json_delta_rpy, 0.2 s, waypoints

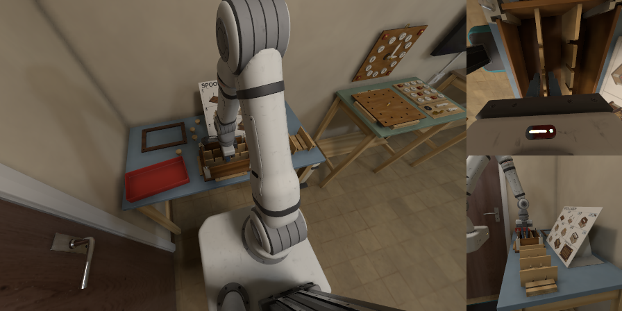R 435 43 62, 0 -1 -100, 100 0 0, 17. Base. Camera -7 132 738, 54 -15 -83, -26 -97 0

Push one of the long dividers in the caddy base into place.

{"arm": {"position": {"x": 0.3, "y": 0.1, "z": 20.0}, "rotation": {"roll": 0.0, "pitch": -0.1, "yaw": 0.0}, "grip": 0.23}}
